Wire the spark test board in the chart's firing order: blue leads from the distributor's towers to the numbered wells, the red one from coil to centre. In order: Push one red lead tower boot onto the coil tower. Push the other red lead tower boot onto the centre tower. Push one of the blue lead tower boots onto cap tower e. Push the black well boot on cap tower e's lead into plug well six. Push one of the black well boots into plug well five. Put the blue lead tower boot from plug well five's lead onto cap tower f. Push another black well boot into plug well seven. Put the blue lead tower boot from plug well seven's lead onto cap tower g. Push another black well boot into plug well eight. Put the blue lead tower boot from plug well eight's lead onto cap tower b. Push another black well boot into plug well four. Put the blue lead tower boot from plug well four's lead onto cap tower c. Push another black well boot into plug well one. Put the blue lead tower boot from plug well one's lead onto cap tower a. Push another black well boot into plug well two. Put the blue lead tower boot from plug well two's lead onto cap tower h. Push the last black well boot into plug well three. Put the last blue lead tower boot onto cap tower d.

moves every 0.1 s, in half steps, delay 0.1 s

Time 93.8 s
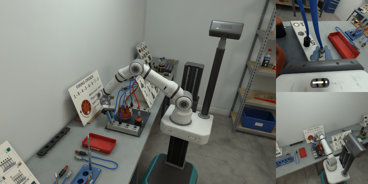C527 R468711541541549423433459438017e506615571

R480470530514510508500
R464462553525518514500
R455462572532524517500
R453462595535530517500
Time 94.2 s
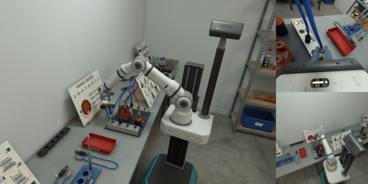C527 R461705551528563428430462440017e512607573

R460462608534534511500
R477466616527534501500
R497472619520534493500
R523480615513532483500
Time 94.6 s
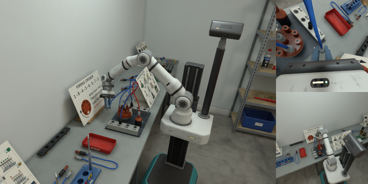C527 R456698574511577437417472451017e520600580

R544482607504528475500
R571488579493520467500
R588488547485512463500
R590488511479504464500
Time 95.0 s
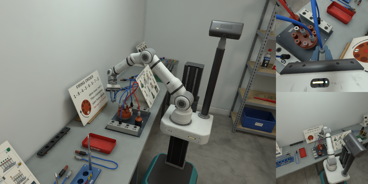C527 R469695591516573433407489466017e525600590

R577486488477498470500
R557490475480496480500
R536494472488498489500
R517496481
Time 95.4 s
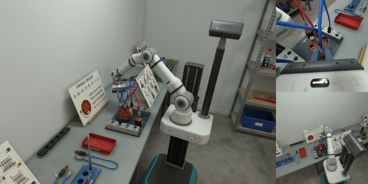C527 R482693587527561425406499466017e527599591

R506498492
R500500500
hold
R500500500498500499500
R500500500
